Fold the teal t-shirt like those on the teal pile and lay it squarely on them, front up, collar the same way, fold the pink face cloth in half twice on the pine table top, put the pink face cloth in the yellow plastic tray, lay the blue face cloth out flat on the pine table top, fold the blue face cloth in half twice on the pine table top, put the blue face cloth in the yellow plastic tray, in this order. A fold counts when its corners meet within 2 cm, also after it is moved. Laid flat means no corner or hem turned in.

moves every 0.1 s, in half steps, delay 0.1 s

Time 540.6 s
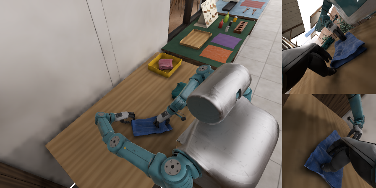C549 R521726375500600500403500477046t515516624i521577625m504576625e594664434 L466722385543588519419547465032t515477624i521430626m504430626e463670318

L487498490
L487496490
L487496490
L488496489
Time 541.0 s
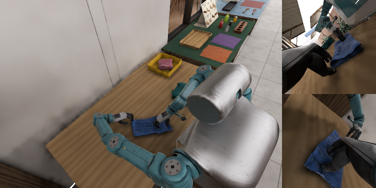C549 R521726375500600500403500477046t515516624i521577625m504576625e594664434 L463722383543588519419547465032t515477624i521430626m504430626e463669318

L493498493
hold
hold
R501502501
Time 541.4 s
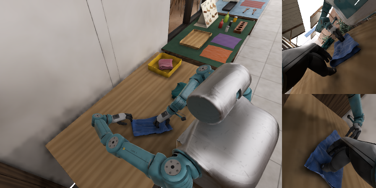C549 R521726375500600500403500477046t515516624i521577625m504576625e594664433 L462721381543588519419547465032t515477624i521430626m504430626e462669317

R501500501
R501496501m500500501e497490503
R501490501i500501500m500501500
R499482501500502500500i500501500m500501500
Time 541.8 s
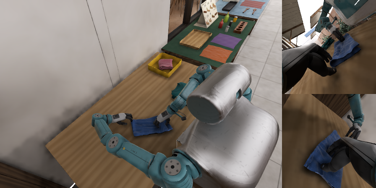C549 R522725375500600500403500477046t515516624i521577625m504577625e594663434 L462721381543588519419547465032t515477624i521430626m504430626e462669317

R499474504499504499500i500501500
R499468507499506499500i500499500
R497466511499510499500i500499500
R499468516499512499500
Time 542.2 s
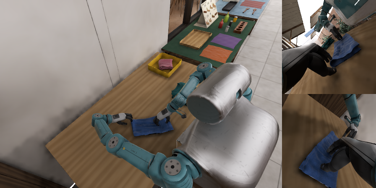C549 R521719376501600499402501480046t515516624i521577625m504577625e594660435 L462721381543588519419547465032t515477624i521430626m504430626e462669317

R500470520499512496500
R500472525499514496500
R503474531499516496500
R505474538499518499500
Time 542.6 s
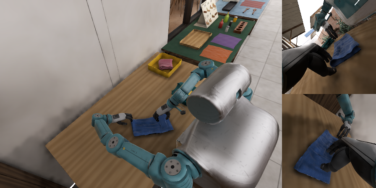C549 R522713381503600498400503490046t515516624i521577625m504577625e596656436 L462721381543588519419547465032t515477624i521430626m504430626e462669317

R505476541499518499500
R503484525500512497500
R500494508
R500500500500502500500
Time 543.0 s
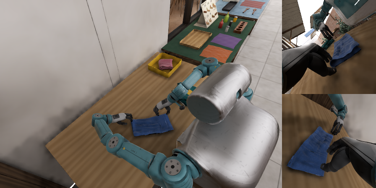C549 R522709387504600497400504501046t515516624i521577625m504577625e600652437 L462721381543588519419547465032t515477624i521430626m504430626e462669317

hold
R500502500500500500500
R499500501t500502500i500498500m500498500 L499498499t500502500i500497500m500497500
R502498513499502499500t501504500m500499500e509488503 L490488496499496504500t500505500i500495500m500494500e478488474
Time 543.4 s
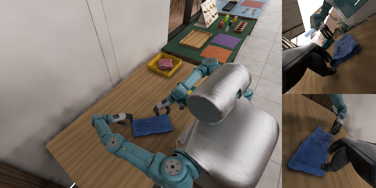C549 R522709388504600497400504501046t515516624i521577625m504577625e600653437 L462721381543588519419547465032t515477624i521430626m504430626e462669317

R505494524497504500500t500502500m500498500 L483476492497490509500e462482450
R503492528496504501500t500503500i500498500 L483472489496488507500
R501494528497504500500t500499500i501500500 L486472492496488507500
R501496528497504500500i500501500 L487476496496486507500
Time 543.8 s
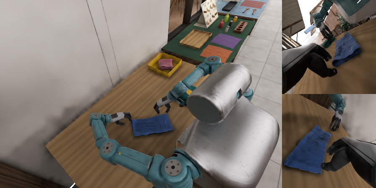C549 R523708392504600494400504504040t515519624i521574625m504575625e603650438 L459717380537591519419542459041t515481624i521426626m504425626e457666309

R501494528497506500500t500499500i500501500 L487478499496486507500
R498494528499506501500 L490480502496484507500
R495496528499504501500 L494484506496484507500
R495496528499504501500 L496484507494482506500
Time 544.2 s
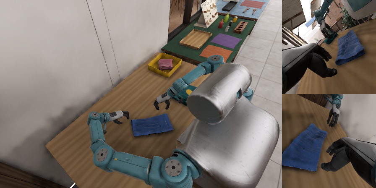C549 R523707398503600493400504507042t515518624i521575625m504575625e607649438 L456712380530593520422536448042t515481624i521425626m504424626e453663301

R493494530499504501500 L496484507494480506500
R493494530499506501500 L497484509494478506500
R493496530 L497486509494476506500
R491496530499504501500 L497486509496476504500e488478475
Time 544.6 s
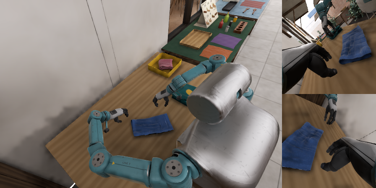C549 R521706404502600491401503511042t515518624i521575625m504575625e610648438 L455709382523595519430530436042t515481624i521425626m504424626e450660295

R489494531499506501500 L499486510496476504500
R489496528499506499500 L499488510496474504500
R489496528499504499500 L499488510494472503500
R486498529500504500500 L500490511494474503500
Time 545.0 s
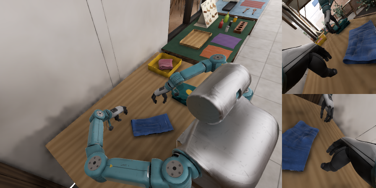C549 R519705411502599490401503514042t515518624i521575625m504575625e610648438 L454706384516597519442525422042t515481624i521425626m504424626e448656290

R485498527499504501500 L500490511496474501500
R483498526499506501500 L502492513496472501500
R482498524e489492500 L500494511496472501500
R479498522500504500500 L500496511497474500500
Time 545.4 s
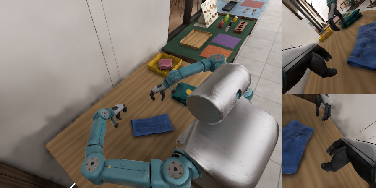C549 R516704417501599489402503518042t515518624i521575625m504575625e609647438 L454704386511598518459521411042t515481624i521425626m504424626e447652288

R476498522499506501500 L499498513496474499500
R475500520 L500498514496474499500
R476500519500504500500 L505498515494474497500e499470510
R476500519500504500500 L505500515496474496500e499468516
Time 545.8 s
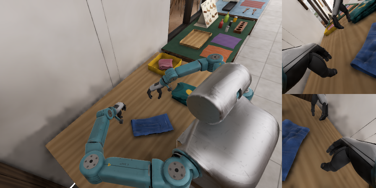C549 R511704421500599488402503521042t515518624i521575625m504575625e606647438 L454704389508598517477518404042t515481624i521425626m504424626e447647288

R473500519499506501500 L503500517496474496500
R471500519 L503500520496474496500
R469500518499504501500 L506498523494472497500
R469500518500504503500 L509500522494472497500
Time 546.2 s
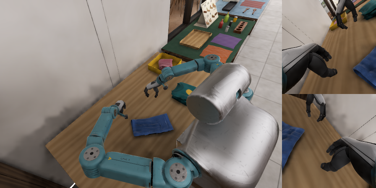C549 R505704425500599488403503524042t515518624i521575625m504575625e601647438 L455704393508599515497515401042t515481624i521425626m504424626e447641292

R468500519500506503500 L509500522496472496500
R466500518 L510500524494472494500
R465500516500504500500 L510500527494472494500
R463500515500504500500e466496492 L510498530496472496500
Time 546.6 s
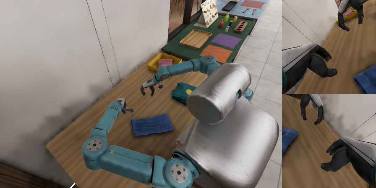C549 R498704429498599487404502527042t515518624i521575625m504575625e595648437 L457704398508599512517511402042t515481624i521425626m504424626e448638299

R463500515500504503500e466496492 L512500528496472496500
R461500515500504503500 L512500528494472494500
R461500515500506503500 L512502528493472493500
R458500512 L513500529493470493500e519494546
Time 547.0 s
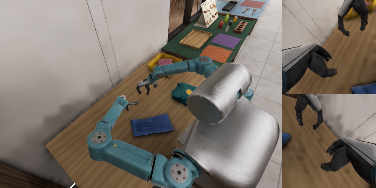C549 R489704432497599487405501530042t515518624i521575625m504575625e587648435 L460704404510599510537506407042t515481624i521425626m504424626e451638306

R459500511500504500500 L515500528491472494500
R475500506 L510498518494484497500
hold
hold
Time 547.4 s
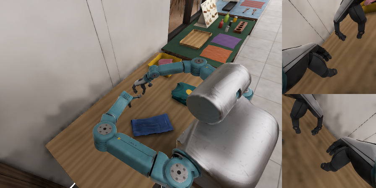C549 R483704434496599487405501532042t515518624i521575625m504575625e580649433 L462704408512599507551500414042t515481624i521425626m504424626e454637315

L500500500
hold
B499496506
B497489515
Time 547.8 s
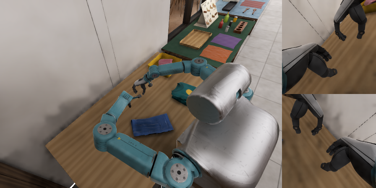C549 R483704434496599487405501532042t515518624i521575625m504575625e580649433 L462704408512599507551500414042t515481624i521425626m504424626e454637315

B495481526
B493474536
B491467546
B490461554
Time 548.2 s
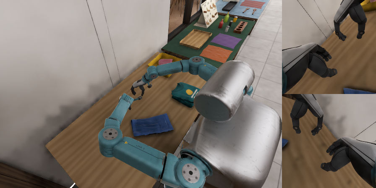C549 R480704429497599487403501523042t515518624i521575625m504575625e578649436 L462704402511599508559500419042t515481624i521425626m504424626e461637309

B489456561
B489452567
B489448572
B488446576
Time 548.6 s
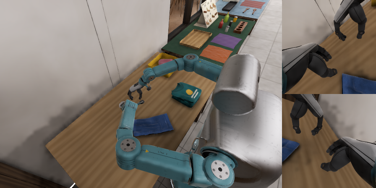C549 R475704419500599486400501504042t515518624i521575625m504575625e570649445 L463704389509599510574500432042t515481624i521425626m504424626e479637298

B487445577
B488445577
B488446576
B488448573
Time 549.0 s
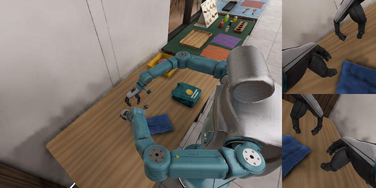C549 R473704405503599487402501480042t515518624i521575625m504575625e559649453 L468704373507599512588500452042t515481624i521425626m504424626e505637289

B489451568
B490455563
B490460556
B491466547
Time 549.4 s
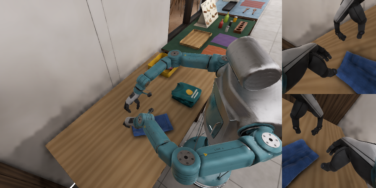C549 R473704394506599488408501460042t515518624i521575625m504575625e547649458 L475704361504599513596500471042t515481624i521425626m504424626e530637286

B493473538
B495480529
B497487518
B499495508
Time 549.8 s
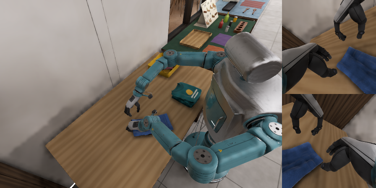C549 R474704387507599488413501451042t515518624i521575625m504575625e540649460 L479704355503599513598500481042t515481624i521425626m504424626e544637287

hold
hold
hold
hold
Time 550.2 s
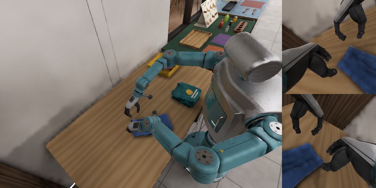C549 R474704387507599488413501450042t515518624i521575625m504575625e539649459 L479704354503599513598500482042t515481624i521425626m504424626e545637287

hold
hold
R494510494 L494510508
R491520490498498502500 L487520515500502502500
R489526487498496504500 L483526517502502504500
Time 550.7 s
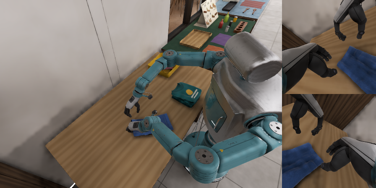C549 R474704386507599488413501450042t515518624i521575625m504575625e538649459 L479704355502599513598500482042t515481624i521425626m504424626e545638288

R489524489498498504500 L483526515502502504500
R491522490498498504500 L485524513502502504500
R493524490 L487524513
R493524490498498502500 L489522511500502502500
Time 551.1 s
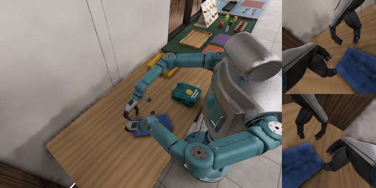C549 R471710384505599487414498448042t515518624i521575625m504575625e538653456 L475710359500599514598503481042t515481624i521425626m504424626e543642292

R492522492 L492522510500502502500
R496522494500500502500 L494522508
R496520496500500502500 L496522506
R498520498 L498520504
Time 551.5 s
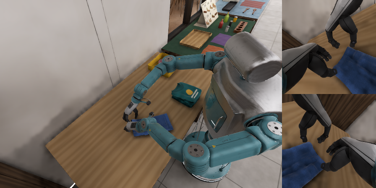C549 R470715382504599486415496448042t515518624i521575625m504575625e538656453 L474715361499599514598504479042t515481624i521425626m504424626e543646295

R498520498 L498520504
R500520498 L500520502
R500520498 L500520502
R500520500 L500518500e500506506
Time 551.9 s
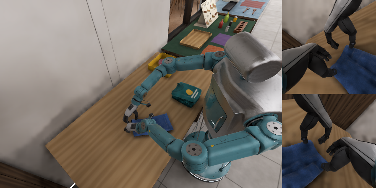C549 R469719382504599486415496447042t515518624i521575625m504575625e538658452 L473719362499599514598504479042t515481624i521425626m504424626e543649297

R500520500 L500518500e500506506
R500518498 L500518502e500508506
R500518498 L500520502
R500516500 L500518502
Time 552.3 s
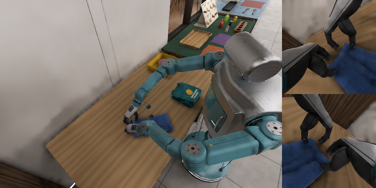C549 R470723381504599486415496447042t515518624i521575625m504575625e538660450 L473723362499599514598504480042t515481624i521425626m504424626e542650298

R502516500 L500514500
R502510498 L500510500
hold
hold
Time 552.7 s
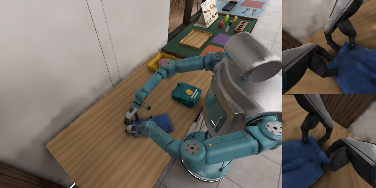C549 R470726381504599486415496448041t515519624i521575625m504575625e539662450 L473725362499599514598504480042t515482624i521425626m504424626e542652299

R498504500502500500500t501502500i500497500m500498500 L500508500498500498500t500497500i500504500m500503500
Rt501505500i500495500m500496500 L500508500498500496500t500495500i500506500m500506500
R500504502502500500500i500495500m500496500 L500508498498500496500t500495500i500506500
Ri500495500m500496500 L498506498498500500500i500506500m500506500
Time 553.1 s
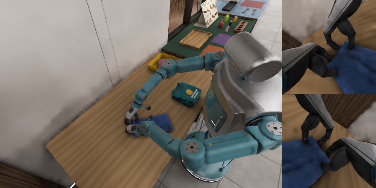C549 R470726381504599487415496447038t515520624i521573625m504573625e539662449 L473726362501599514598502479038t515481624i521429626m504427626e542652300

R498504502t500504500i500495500m500496500 L498506496t500496500i500506500m500506500
R498504502t500504500i500495500m500496500 Lt500496500i500506500m500506500
R498504502t499504500i500495500m500496500 L500506496498500500500t500495500i500506500m500506500
R498504504502500500500t499505500i500495500m500496500 Lt500495500i500507500m500506500
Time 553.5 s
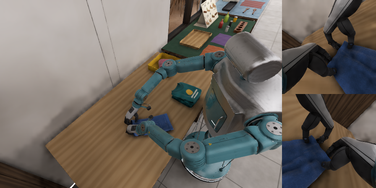C549 R470726381504599487415497447029t516523624i521567625m504568625e539662449 L473725362501599513598501479028t516478624i521436626m504435626e542652300

Rt499505500i500495500m500496500 L498508496t499495500i500507500m500506500
Rt499505500i500495500m500496500 L498506494t499494500i500507500m500506500
R498504502t499506500i500495500m500496500 Lt499494499i500507499m500506499
Rt499506500i500495500m500495500 Lt499493500i500508499m500506500
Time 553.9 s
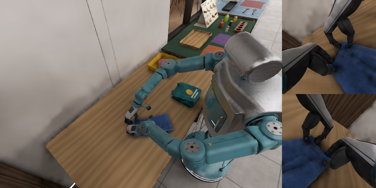C549 R470726382504599488415497447020t516527625i521561626m504563625e538661449 L473725361502599512598501479017t516474625i521444626m504442626e542651300

R498504504t499506500i500494500m500495500 L498508496t499493500i500507499m500506500
Rt499507499i500494500m500495500 L498506494498500502500i500506499m500506500
Rt499507499i500494499m500495500 Lt499499499m500507499
R496506502t499507499i500493499m500495500 Lt499492498m500503498
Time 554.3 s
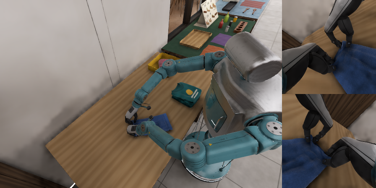C549 R470726382504599488415497447009t516532625i521555626m504558625e538661450 L473725361501599512598501479007t517470625i521451625m504448626e542651300

Rt499505500i500494499m500495500 Lt499485496i499507497m500504497
Rt499502499i500494498m500494499 Lt500479495i498510496m500505497
R500506504502500500500i499496499m500494499 L498508496t500479494i498511495
Ri499497499m500494499
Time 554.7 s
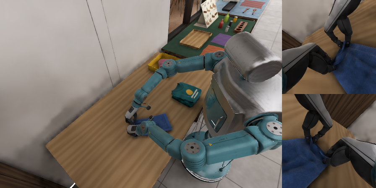C549 R469726382504599488415497447004t516533626i522552626m504553626e538661449 L473725361501599512598502479003t517469625i521452625m504450625e542651300

Rt500505499m500500499 Lm501506497
Rt500511498i499493498m500499499
Rt501516495i499489496m500498498 L498508494
Rt501519494i498486495m500495498
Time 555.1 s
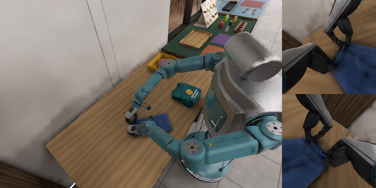C549 R469726382504599489415497447002t516534625i521552626m504551625e538661449 L473725361501599512598502479003t515468625i518451625m504450625e542651300

Rt501520494
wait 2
R498498504t502520493i500486494m500494497 L500500494498500498500
R500492504502500498500i500485494 L502494494
R502486504502500496500e496484502 L502488494498500498500
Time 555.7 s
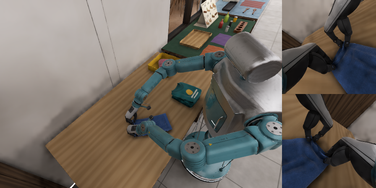C549 R470725382504599489415498447001t515536625i521552626m504550625e538661450 L474725361502599511598501479003t515468625i518451625m504450625e542651300

R504482502502500496500e496480502 L504482494
R504478504504500496500 L504480494500500496500
R506480504504500496500 L506480496
R506478504502500496500 L506478496498500496500
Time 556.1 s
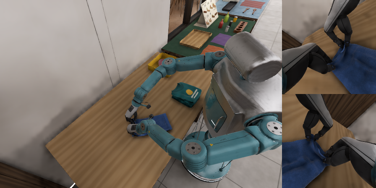C549 R471721382507599491415501447000t516536625i523552626m503550625e538658450 L475721360504599512598499479002t515468625i518451625m504451625e542649298

R506474504502500496500 L508476496
R508472506502500496500 L508474496498498496500
R510472506 L510474499498498496500e500476494
R512472507502500498500 L510474499498500496500e500474494
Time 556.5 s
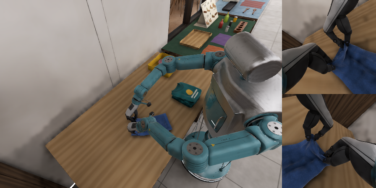C549 R473716383509599492415504447000t516536625i524552626m503550625e537655451 L477716361506599511598496479002t515468625i518451625m504451625e542646297

R512474507502500498500 L512476499
R512476507 L514476497
R514476507 L516478499
R516478507 L516478499
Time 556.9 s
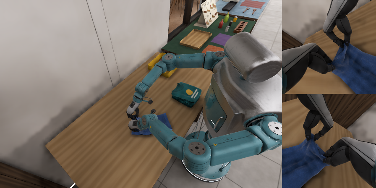C549 R475711383510599493415505447000t516536625i524552626m503550625e537652454 L479711361507599511598495479002t515468625i518451625m504451625e542641295

R516478507 L516480499
R518478507 L518480499
R520480507 L520480499
R520482509 L522480499
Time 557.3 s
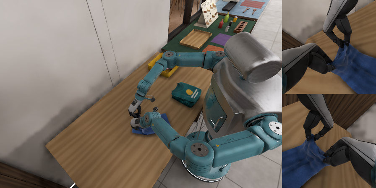C549 R479707384510599493415505447000t516536625i524552626m503550625e538650458 L483706362507599510598495479002t515468625i518451625m504451625e543638293

R520482509 L520482499
R512488507 L512490499
hold
L500500496
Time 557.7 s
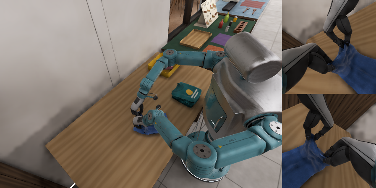C549 R483704384510599493415505447000t516536625i524552626m503550625e539648461 L487704362507599510598495479002t515468625i518451625m504451625e544636291

hold
R502498504 L502498496
R512492507 L512494499
R522486507e505484516 L522488501
R526484509 L526486501
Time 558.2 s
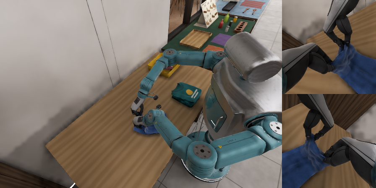C549 R484703385510599493415505447000t516536625i524552626m503550625e539648462 L488703363507599511598495479002t515468625i518451625m504451625e544635291

R526486509 L528488499
R526488507 L526490499500500502500e504484490
R526490509500500502500 L526490501
R528492509 L528494501
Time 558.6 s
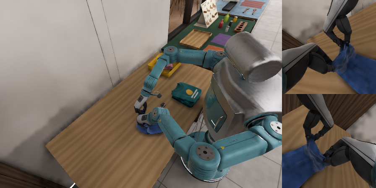C549 R489700385510599493415505447000t516536625i524552626m503550625e541645466 L493700363506599511598496479002t515468625i518451625m504451625e545633289

R528494509 L528496501
R526498507500500500500 L528498501500498502500
R526500507498500502500 L528500499
R528502509 L528502501500500502500
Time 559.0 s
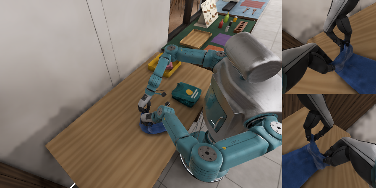C549 R495699387509599492415503447000t516536625i524552626m503550625e543645469 L499699365506599511598497479002t515468625i518451625m504451625e545632288

R530504509 L528504501
R528504509500502502500 L528504501500500502500
R526504509 L528504501
R526506509500500502500 L528506501500500502500
